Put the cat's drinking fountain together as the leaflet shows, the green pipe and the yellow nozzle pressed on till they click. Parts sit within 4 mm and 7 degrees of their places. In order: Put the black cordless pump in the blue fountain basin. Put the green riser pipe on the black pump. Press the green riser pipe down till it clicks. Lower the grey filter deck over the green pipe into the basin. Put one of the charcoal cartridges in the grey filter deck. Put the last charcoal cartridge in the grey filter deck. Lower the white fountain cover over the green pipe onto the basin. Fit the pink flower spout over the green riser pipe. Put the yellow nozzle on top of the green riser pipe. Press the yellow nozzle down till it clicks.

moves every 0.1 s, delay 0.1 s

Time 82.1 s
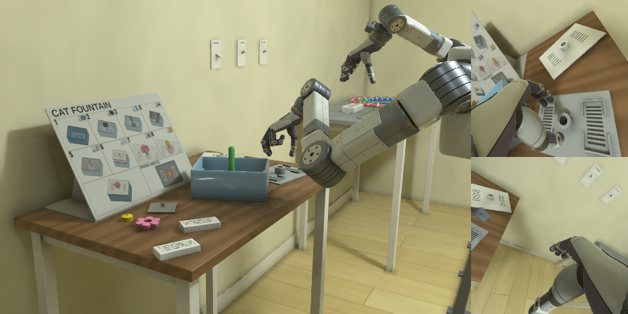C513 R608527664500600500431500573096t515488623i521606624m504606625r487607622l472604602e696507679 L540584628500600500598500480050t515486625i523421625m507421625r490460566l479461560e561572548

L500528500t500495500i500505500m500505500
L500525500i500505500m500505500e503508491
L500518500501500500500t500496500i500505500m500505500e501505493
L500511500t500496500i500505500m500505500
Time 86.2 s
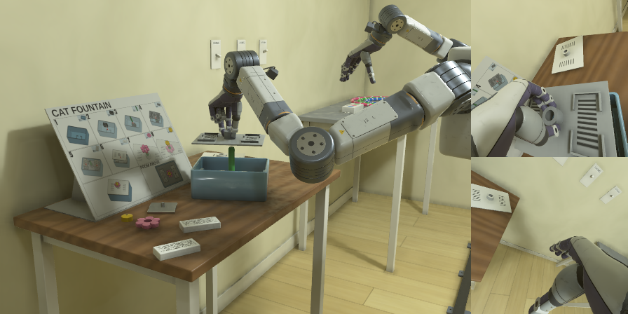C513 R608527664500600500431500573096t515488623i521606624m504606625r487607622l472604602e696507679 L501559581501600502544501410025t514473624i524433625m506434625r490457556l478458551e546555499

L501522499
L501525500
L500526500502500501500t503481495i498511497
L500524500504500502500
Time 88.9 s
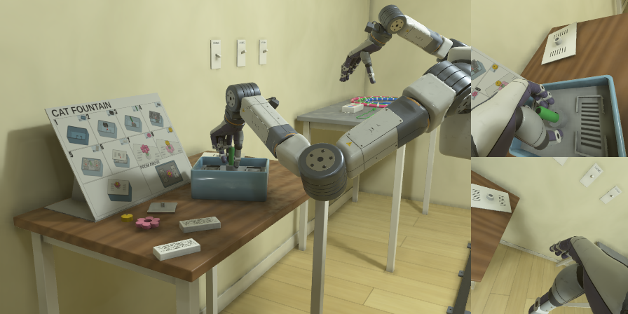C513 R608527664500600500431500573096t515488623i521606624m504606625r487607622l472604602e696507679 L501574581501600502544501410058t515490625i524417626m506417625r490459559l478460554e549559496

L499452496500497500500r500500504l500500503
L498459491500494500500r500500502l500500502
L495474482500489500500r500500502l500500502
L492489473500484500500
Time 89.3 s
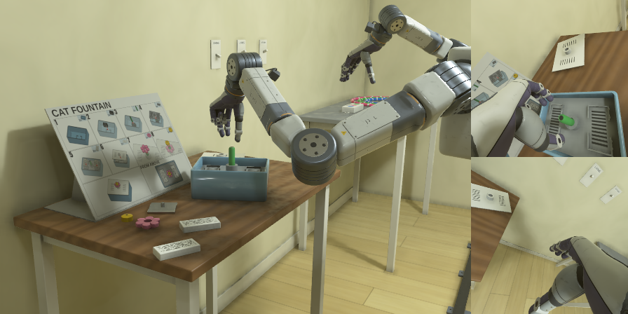C513 R608527664500600500431500573096t515488623i521606624m504606625r487607622l472604602e696507679 L501555578501600502549501413061t515491625i524415625m506415625r490459564l478460558e545552497

L491501469499481500500r500500502
L492506468499481500500
L492509469500482500500
L492510470500481500500
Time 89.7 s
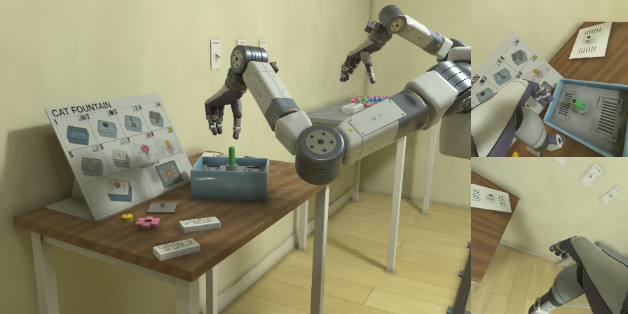C513 R608527664500600500431500573096t515488623i521606624m504606625r487607622l472604602e696507679 L497555565500600501571501430061t515491625i524415625m506415625r490459566l478461559e549551485

L492512471500481500500
L492513471499481500500
L492513471499482500500
L492513471499482500500
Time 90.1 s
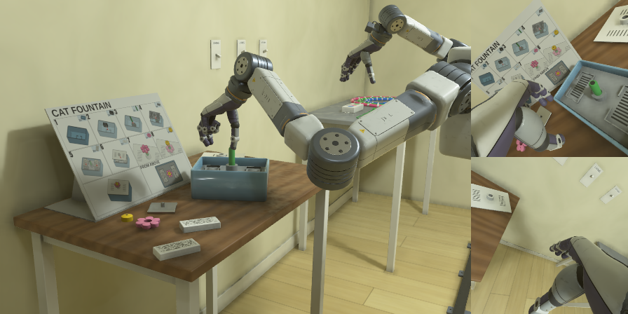C513 R608527664500600500431500573096t515488623i521606624m504606625r487607622l472604602e696507679 L494560553500600501588501452061t515491625i524415625m506415625r490459566l478461559e554551476

L492514471499481500500
L493514471500481500500
L493515472500482500500
L493515472499482500500
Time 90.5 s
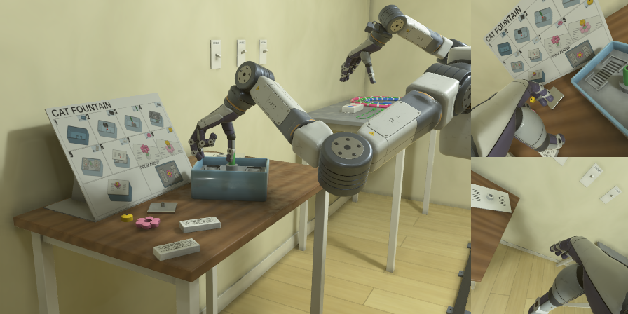C513 R608527664500600500431500573096t515488623i521606624m504606625r487607622l472604602e696507679 L490566540500600501597501478061t515491625i524415625m506415625r490459566l478461559e558553471

L492516472499481500500
L492516472499481499500
L493516473499481499500
L493517473499481500500
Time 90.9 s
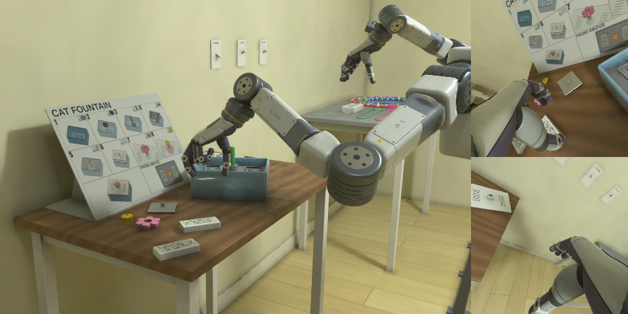C513 R608527664500600500431500573096t515488623i521606624m504606625r487607622l472604602e696507679 L487573528500600501600500505061t515491625i524415625m506415625r490459566l478461559e561557470

L493517473500482501500
L493517474499483500500
L494516477499487500500
L495514483499492500500
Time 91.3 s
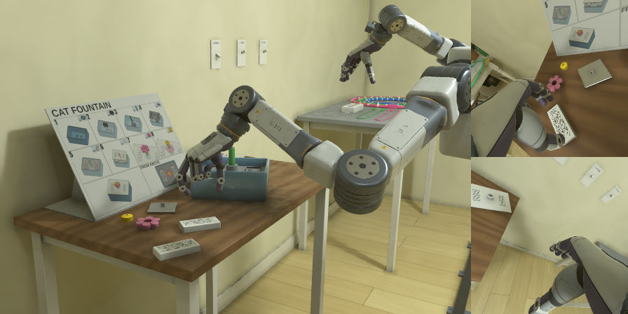C513 R608527664500600500431500573096t515488623i521606624m504606625r487607622l472604602e696507679 L484580517500600500595500531061t515491625i524415625m506415625r490459566l478461559e564560469

L497508490500496500500
hold
L500500500
hold
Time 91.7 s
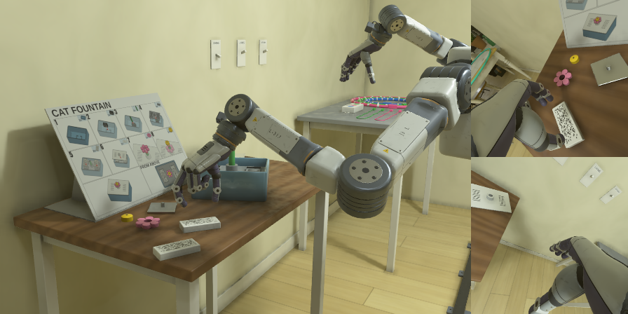C513 R608527664500600500431500573096t515488623i521606624m504606625r487607622l472604602e696507679 L483583513500600500593500536061t515491625i524415625m506415625r490459566l478461559e565561469

Lt500506500i500494500m500493500
L500503500t501518499i500482500m500481500
L500506500t501520498m500480500
L501514500i500488499
L501521501i500495499m500494500
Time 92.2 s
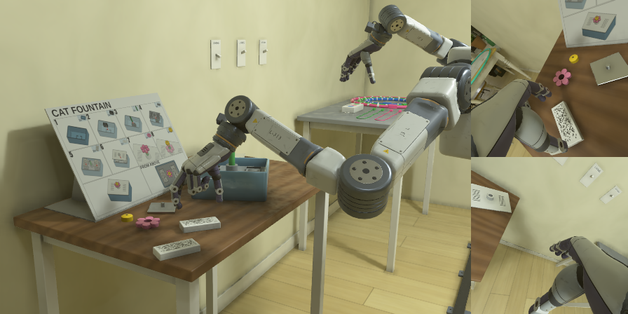C513 R608527664500600500431500573096t515488623i521606624m504606625r487607622l472604602e696507679 L483585514500600500594500535096t515508624i524397625m506397625r490459566l478461559e566562469

L501525501
L500524500
L500518500
L500510500
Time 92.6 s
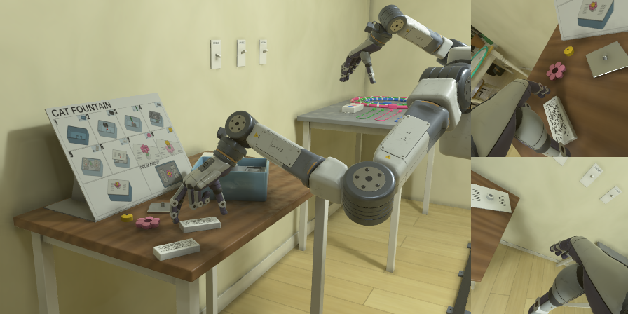C513 R608527664500600500431500573096t515488623i521606624m504606625r487607622l472604602e696507679 L483595514500600500593500536096t515512623i524394624m506393626r490459566l478461559e569566469

L500504500
hold
hold
hold
hold
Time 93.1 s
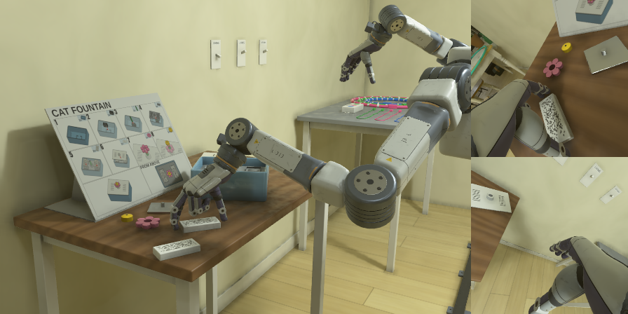C513 R608527664500600500431500573096t515488623i521606624m504606625r487607622l472604602e696507679 L483596514500600500593500535096t515512623i524394624m506393626r490459566l478461559e569567470

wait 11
L500501500t500489502i500509501m500509500
Lm500512500
L500501500m500511500
L500501500t499499500i500501500m500504500
Lt500492501i500504501m500501500r500500499
L500498501t500484502i499507502m500505500r500500497l501500498
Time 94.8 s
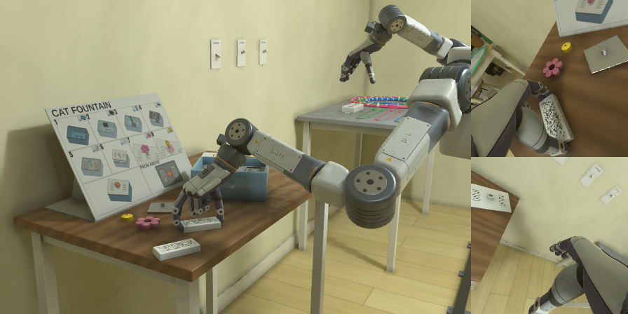C513 R608527664500600500431500573096t515488623i521606624m504606625r487607622l472604602e696507679 L483597514500600500593500535088t515505624i524402625m506402625r490459566l478461559e569567470

L500488504500497500500t501477502i499510502m500508500e493493501
L500477509500493500500t501479501i499511501m500509500r500500497l501500497
L501470519500488500500m500510500r500500497
L501468529500484500500l500500498
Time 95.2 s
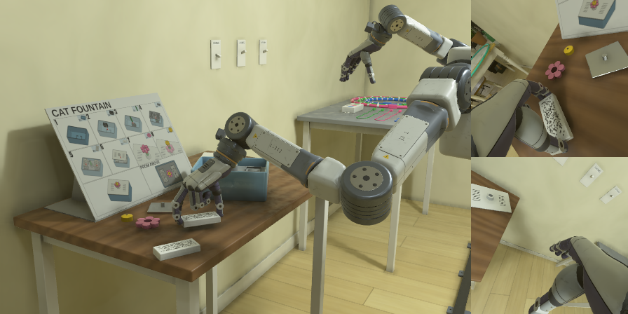C513 R608527664500600500431500573096t515488623i521606624m504606625r487607622l472604602e696507679 L484590516500600500591500542085t515502625i524402625m506402625r490459563l479461557e564564473

L501470536500481500500r500500497l500500498
L501475538499481500500
L501481534500485500500r500500497l500499498e477494540
L501484529500489500500e477473518
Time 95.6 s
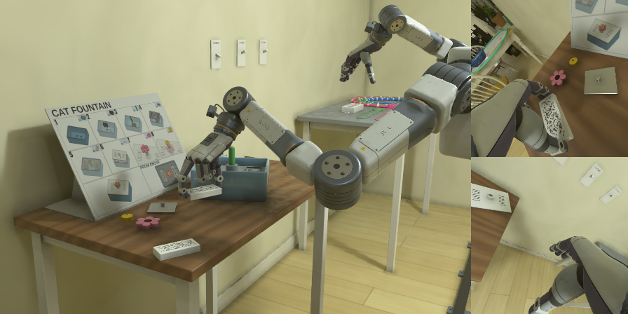C513 R608527664500600500431500573096t515488623i521606624m504606625r487607622l472604602e696507679 L484579531500600500577500564085t515502625i524403625m506402625r490460560l479460554e552562490

L501488524500490500500r500499497l500499498e476454502
L501490520500489500500e478449501
L501491521501489499500e481453508
L501491523501490499500r499499499l500499499e484458514
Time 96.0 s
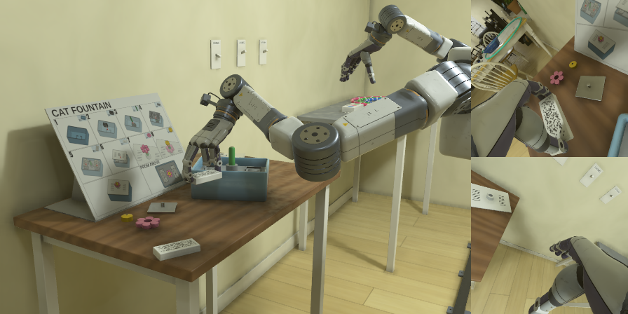C513 R608527664500600500431500573096t515488623i521606624m504606625r487607622l472604602e696507679 L485574541499600499565501576085t515502625i524403625m506402625r491459557l478459552e543543493

L501491523501490500500e486462519
L501491527500489500500e487463527
L502491533500486500500e488465537
L502490537500484500500e490466545
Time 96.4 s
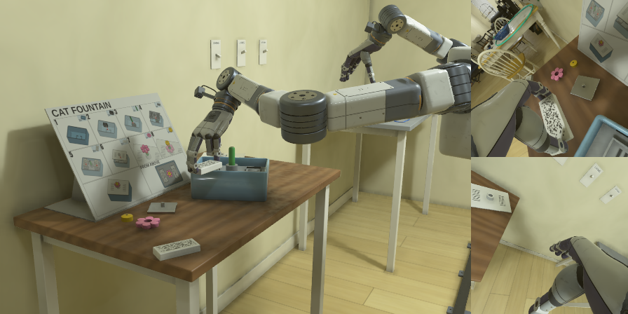C513 R608527664500600500431500573096t515488623i521606624m504606625r487607622l472604602e696507679 L485570552500600500552500585085t515502625i524403625m506402625r490458556l478458551e537527504

Re500500500 L502490542500483500500e494467552
L501491544500482500500e499472558
L501495546500481500500e504481565
L502502543500482500500e509489563
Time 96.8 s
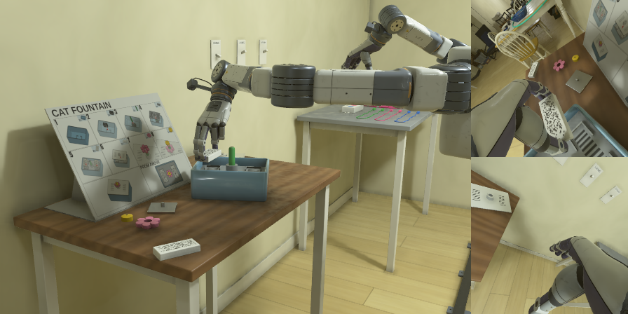C513 R608527664500600500431500573096t515488623i521606624m504606625r487607622l472604602e696507679 L486566570500600500528500596085t516502625i524403625m506402625r490458556l478458551e537515528

L502511533500487500500e510498550
L501514520500492500500
L500510508
L500504501
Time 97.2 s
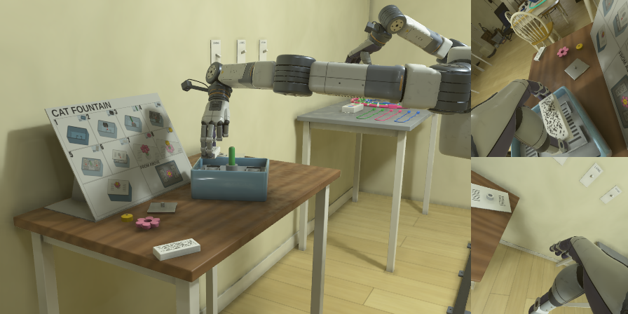C513 R608527664500600500431500573096t515488623i521606624m504606625r487607622l472604602e696507679 L486570583500600500511500599085t516502625i524403625m506402625r490458556l478458551e540516544

hold
hold
L500508501502500503500
L500516501503499505500
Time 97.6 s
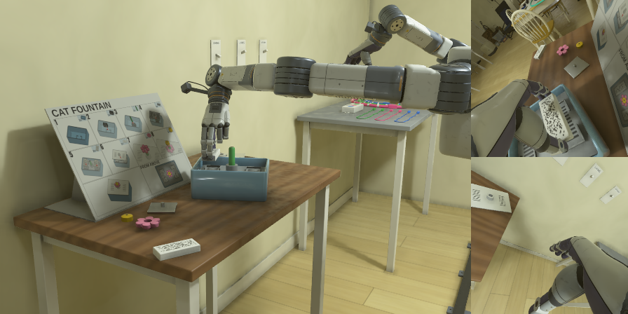C513 R608527664500600500431500573096t515488623i521606624m504606625r487607622l472604602e696507679 L486571583500600500511500599085t516502625i524403625m506402625r490458556l478458551e540517543

L500519500503499505500
L500516500502500504500
L501511500
L501506500
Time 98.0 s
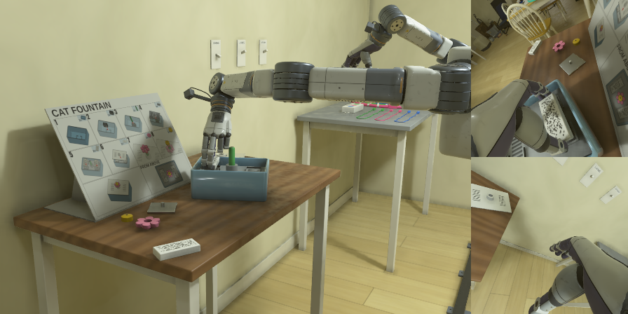C513 R608527664500600500431500573096t515488623i521606624m504606625r487607622l472604602e696507679 L486579583493600504511497599085t515502625i524403625m506402625r490458556l478458551e539520540

L501503498
L502503497
L500504498498500496500
L498505501496500493500
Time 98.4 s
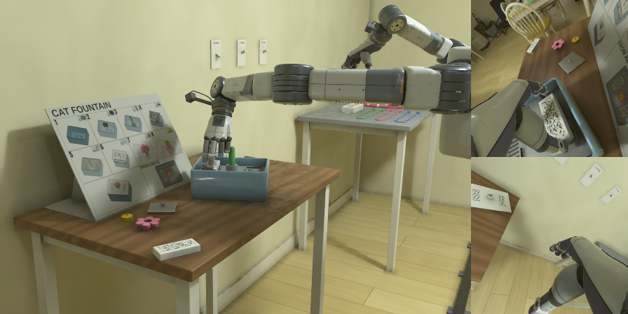C513 R608527664500600500431500573096t515488623i521606624m504606625r487607622l472604602e696507679 L487580582493600503510497599085t516502625i524403625m506402625r490458556l478458551e539521540

L498504502497500494500
hold
L500499500500500500500
Lt500481501r500499499
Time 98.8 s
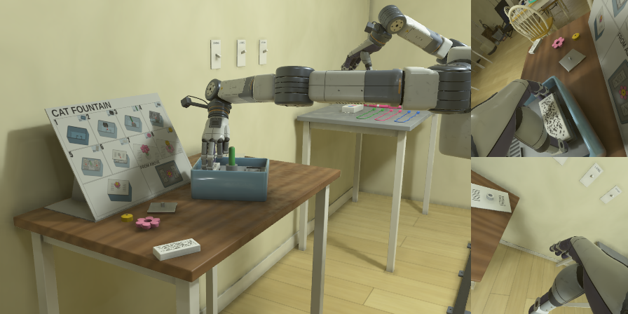C513 R608527664500600500431500573096t515488623i521606624m504606625r487607622l472604602e696507679 L486581583500600500510500599085t516502625i524403625m506402625r490458556l478458551e540522545

hold
hold
Lt500490501i500505501m500505500
L500499500t501500500i500500501m500501500r500501500
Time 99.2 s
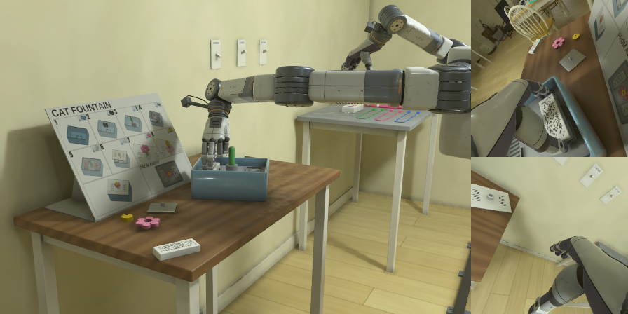C513 R608527664500600500431500573096t515488623i521606624m504606625r487607622l472604602e696507679 L486581583500600500510500599085t515502624i524403625m506402625r490457556l478458551e540522544

L500498500t500502500i500498500m500498500
L500496500t500504500i500496500m500496500
L500486500t500508499i500492498m500492500r500501502l500501501
L500474498t500508499m500493500r500501503l500500503
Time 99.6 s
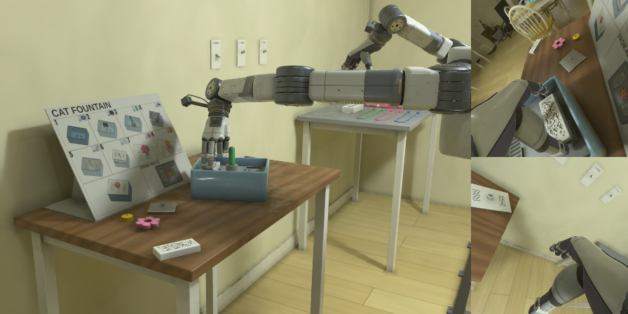C513 R608527664500600500431500573096t515488623i521606624m504606625r487607622l472604602e696507679 L486580583500600500510500599092t515506624i524399625m506399625r490458556l478458551e540520544

L499469486500503500500t500505499i500496499r500501507l500501503e494480481
L497472472500507500500i500499500l501503504e492474463
L495484457500510500500l501502505e491480448
L494496449500513499500r500500502l500500503e494490439
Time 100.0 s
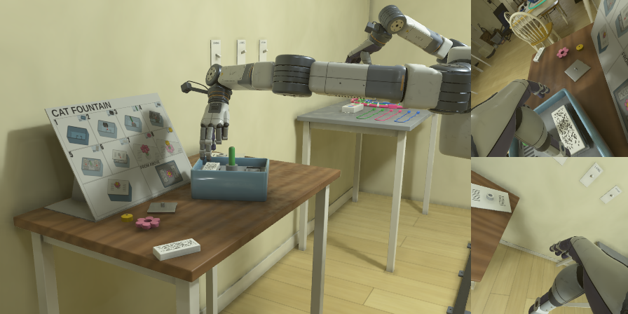C513 R608527664500600500431500573096t515488623i521606624m504606625r487607622l472604602e696507679 L485568575499600500517500599096t515513623i524393624m506394625r490460563l478461555e537512530

L493503446500514499500r500500502l500499503e497498438
L493504448500514500500r500500502l500500502e502498441
L494505448500514500500r500500502
L494507447500514500500
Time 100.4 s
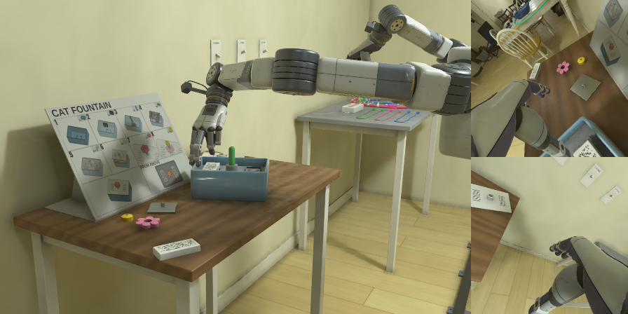C513 R608527664500600500431500573096t515488623i521606624m504606625r487607622l472604602e696507679 L483569552500600500537500593096t515513623i524394624m506393625r490460565l478461559e538511504

L494508447500514500500
L493508447500514500500
L493508447500514500500
L493509447500514500500
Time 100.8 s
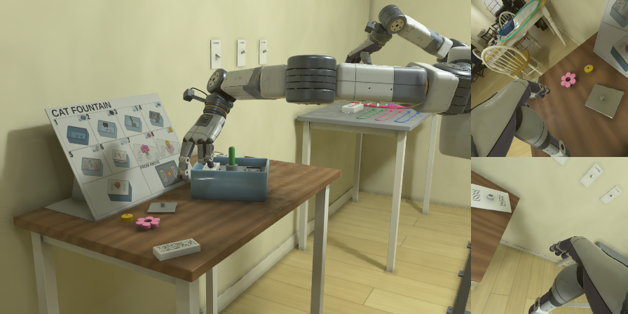C513 R608527664500600500431500573096t515488623i521606624m504606625r487607622l472604602e696507679 L480572530500600500555500583096t515513623i524394624m506393625r490460566l478461560e544515481

L494509447500514500500
L494509448500514500500
L493510448500514501500
L493511447500514501500
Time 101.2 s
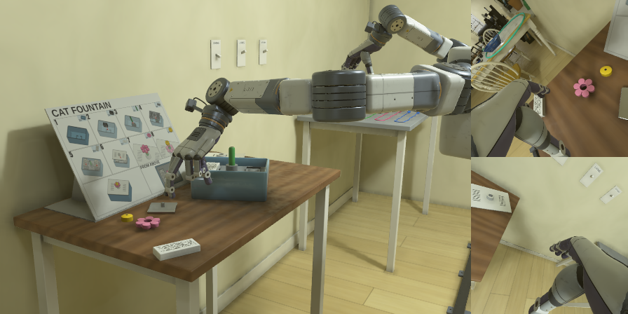C513 R608527664500600500431500573096t515488623i521606624m504606625r487607622l472604602e696507679 L477576507500600500572500570096t515513623i524394624m506393625r490460566l478461560e556521464

L494511448500514500500
L494511449500513500500
L495511459500510501500
L497509470500506501500
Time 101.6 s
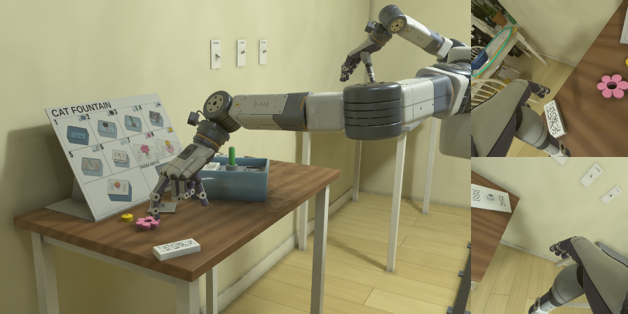C513 R608527664500600500431500573096t515488623i521606624m504606625r487607622l472604602e696507679 L474581485500600500584500555096t515512623i524394624m506393625r490460566l478461560e566524453

L498506484499503500500
Le502503499
hold
hold
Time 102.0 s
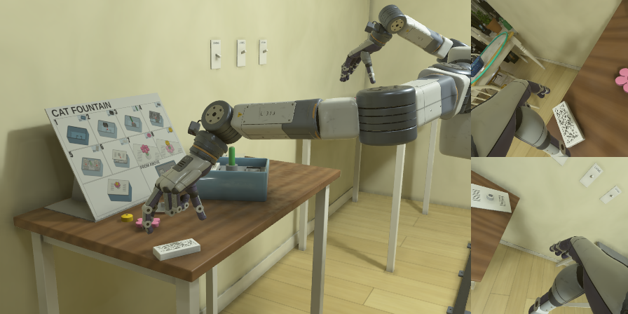C513 R608527664500600500431500573096t515488623i521606624m504606625r487607622l472604602e696507679 L474583480500600500586500551096t515512623i524394624m506393625r490460566l478461560e568525452

L501512501
L501525501
L500529500
L499525500
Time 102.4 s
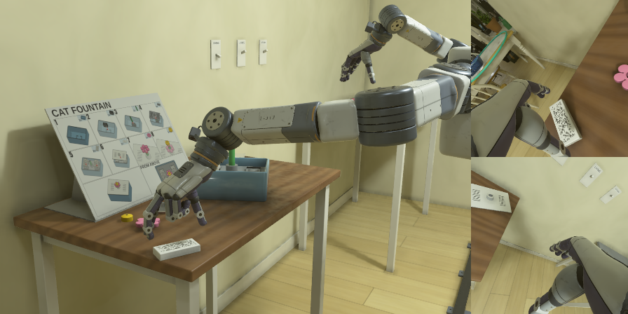C513 R608527664500600500431500573096t515488623i521606624m504606625r487607622l472604602e696507679 L474590480500600499586500551096t515512623i524394624m506393625r490460566l478461560e567524453

L500518500
L501510500
L500504500
hold
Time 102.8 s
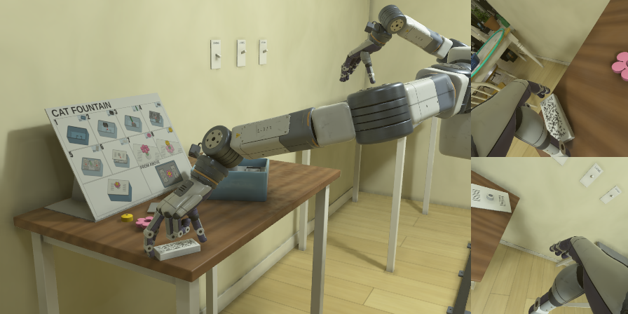C513 R608527664500600500431500573096t515488623i521606624m504606625r487607622l472604602e696507679 L474596480500600500586500551096t515512623i524394624m506393625r490460566l478461560e566524454

hold
hold
L500500500t500488501i500512501m500512500
L500501500
Lt500491501i500506500m500511500
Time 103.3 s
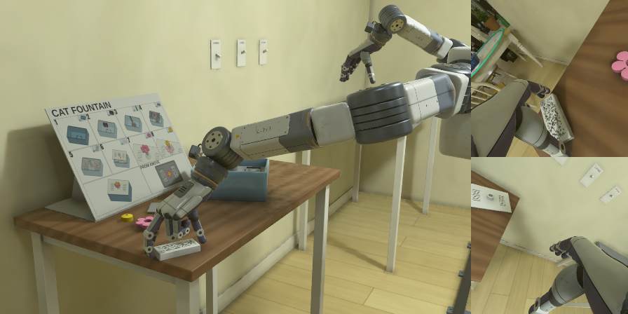C513 R608527664500600500431500573096t515488623i521606624m504606625r487607622l472604602e696507679 L474597480500600500586500551093t515508624i524401626m506399625r490460566l478461560e566524454

Lt500502501m501500500
Lt500495503i500504501m500503500r500500499l501500499
L500499501t500487503i499508501m500506500r500500497l501500497
L503492507501502500500t500480503i499510502m500509500
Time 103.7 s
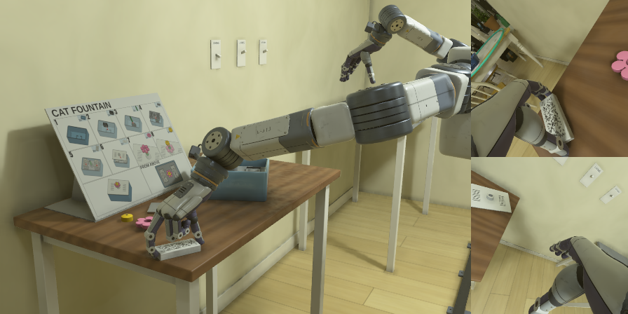C513 R608527664500600500431500573096t515488623i521606624m504606625r487607622l472604602e696507679 L474597480500600499586500551088t515506625i524403625m506403625r490460565l479461559e566524454

L506484513501506500500m500509500r500500497
L509480520500512500500t501482502i500511501m500511500r500500497l501499498
L511480525500517500500l501499498e511506492
L512481528500519500500r500500497l501499498
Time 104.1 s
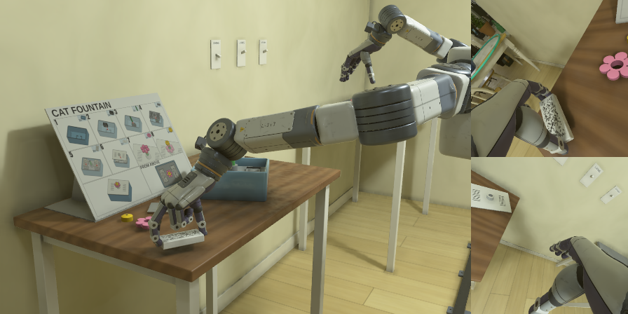C513 R608527664500600500431500573096t515488623i521606624m504606625r487607622l472604602e696507679 L477590486500600500592500540085t515504625i524404626m506404625r490460561l479460556e569525451

L512483528500519500500m500509500r500500497l500500498
L512483529500519500500
L512483529500519500500i499509501r500499497l500500498
L512483530500519500500
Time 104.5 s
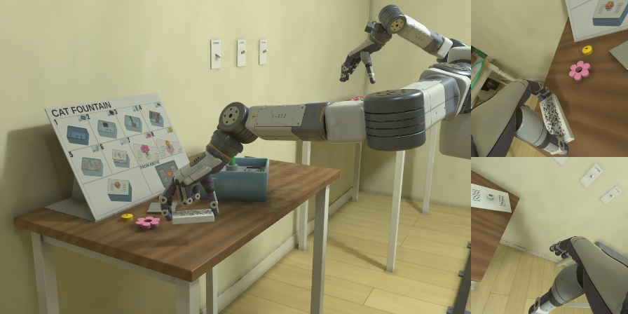C513 R608527664500600500431500573096t515488623i521606624m504606625r487607622l472604602e696507679 L482583498500600500599500513085t515505625i524404625m507404625r490460559l479460553e571526449

L513484530500519500500
L513485530501519500500m499509500r499499499l500499499
L512485530501519500500
L512485530500519499500e497501502
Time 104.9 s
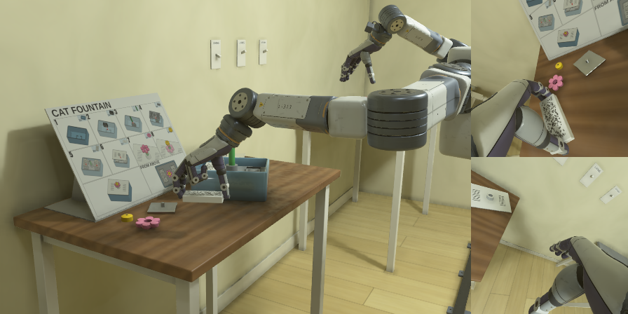C513 R608527664500600500431500573096t515488623i521606624m504606625r487607622l472604602e696507679 L487576511499600500599501485085t515505625i524404625m506404625r490459557l479459552e571525449

L513485530500519499500r500498499l500499499e495503504
L513486530500519500500
L513487530500519500500
L513487530501519500500
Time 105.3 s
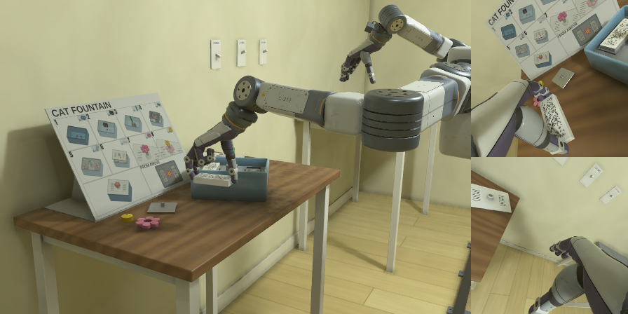C513 R608527664500600500431500573096t515488623i521606624m504606625r487607622l472604602e696507679 L493570524499600499591500458085t515505625i524404625m506404625r490457556l478458551e569525451

L513487531501519500500
L513488531500519500500
L513488531500519500500
L513489531500519499500
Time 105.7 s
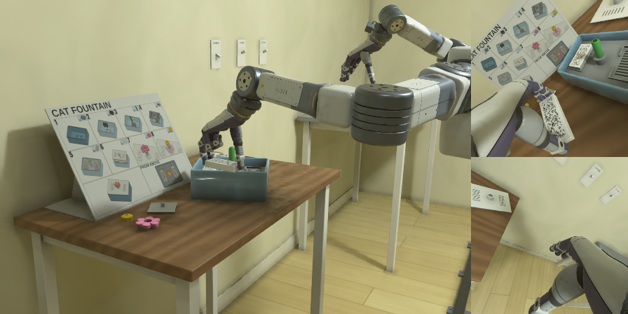C513 R608527664500600500431500573096t515488623i521606624m504606625r487607622l472604602e696507679 L498565537499600500575500434085t515505625i524404625m506404625r490457556l478458551e564523455

L513490532500519499500
L513491531500519500500
L514492532501519500500
L514493532501519500500
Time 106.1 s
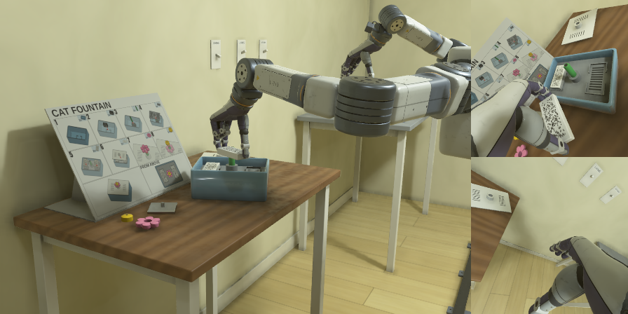C513 R608527664500600500431500573096t515488623i521606624m504606625r487607622l472604602e696507679 L504560551500600500554500416085t515505625i524404625m506404625r490457556l478458551e558520461

L513494532500519500500
L513496533500519500500t499482502i500510501
L514499533500519500500
L514504532500519500500
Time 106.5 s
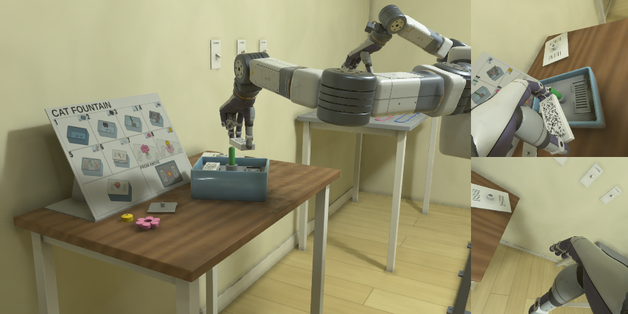C513 R608527664500600500431500573096t515488623i521606624m504606625r487607622l472604602e696507679 L510558565499600500528500404085t515505625i524404625m506404625r490457556l478458551e551517470

L513508530500518500500
L511516526500518499500e488494522
L509523522501518500500
L505524514501514500500
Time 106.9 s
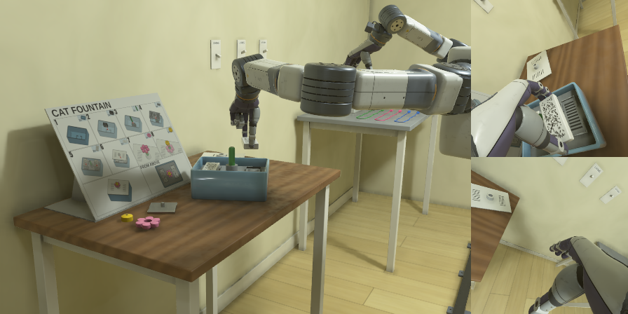C513 R608527664500600500431500573096t515488623i521606624m504606625r487607622l472604602e696507679 L515563577500600500501500400085t514505625i524404625m506404625r490457556l478458551e546515479

L503522507500508500500
L501513502500503500500
L501505500500501500500
Lt501482502
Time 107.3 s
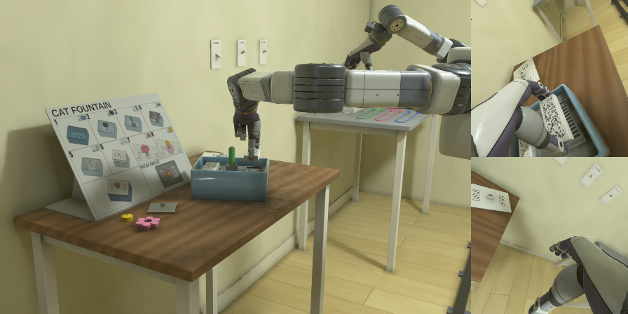C513 R608527664500600500431500573096t515488623i521606624m504606625r487607622l472604602e696507679 L516571580500600500490500401085t514505625i524404625m506404625r490457556l478458551e544516482

hold
L500501500
L500508500499499498500
L500515500498499495500
